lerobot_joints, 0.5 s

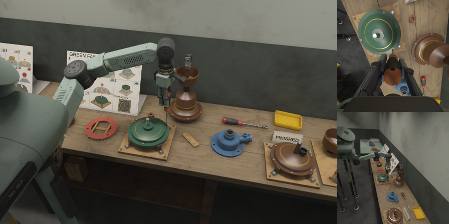R joints -7 106 76 83 75 106 24, 665 -322 223, 0 0 -100, 97 -23 0, 30. Torso joints 595. Base. Camera -224 -529 934, 74 16 -65, 22 -98 1
{"j1.pos": -7.3, "j2.pos": 106.2, "j3.pos": 75.5, "j4.pos": 82.8, "j5.pos": 74.9, "j6.pos": 105.8, "j7.pos": 23.6, "grip.pos": 25, "t1.pos": 594.6, "forward.pos": 0.0, "left.pos": 0.0, "turn_left.pos": 0.0}

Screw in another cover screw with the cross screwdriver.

{"j1.pos": -7.1, "j2.pos": 107.0, "j3.pos": 76.9, "j4.pos": 82.0, "j5.pos": 74.2, "j6.pos": 104.9, "j7.pos": 91.8, "grip.pos": 18, "t1.pos": 594.2, "forward.pos": 0.0, "left.pos": -0.2, "turn_left.pos": 0.0}
